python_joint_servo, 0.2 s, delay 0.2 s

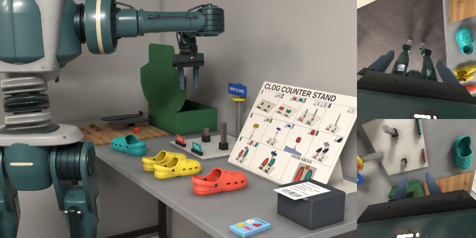R joints 96 81 -102 98 -91 83 -10, 410 -467 1029, 1 -1 -100, -45 89 -1, 46. L joints 107 24 -100 132 -81 78 -75, 271 51 1077, 0 0 -100, 0 -100 0, 110. Torso joints 493. Base. Camera -1431 -455 1294, 98 1 -21, 1 -100 -1
right.servo_j([1.669, 1.418, -1.777, 1.714, -1.584, 1.451, -0.173])
right.gripper.move(0.046)
left.servo_j([1.859, 0.426, -1.751, 2.304, -1.412, 1.354, -1.303])
left.gripper.move(0.110)
torso.move(0.493)
base.move(0.000, 0.000, 0.000)

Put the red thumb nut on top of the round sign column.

right.servo_j([1.615, 1.234, -1.895, 1.908, -1.656, 1.296, 0.224])
left.servo_j([1.858, 0.426, -1.753, 2.303, -1.414, 1.353, -1.304])
